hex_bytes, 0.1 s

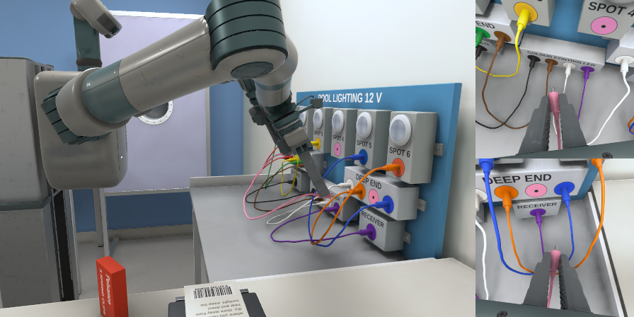R 207 218 765, 47 88 -7, -9 -3 -100, 14. L 155 162 1022, 45 87 20, 52 -7 -85, 14. Base. Camera 388, 0 18 98, 100 0 0

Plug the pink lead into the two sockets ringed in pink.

87E7D085D86B805763FF38A089880E7947FA8ACFFF800800800
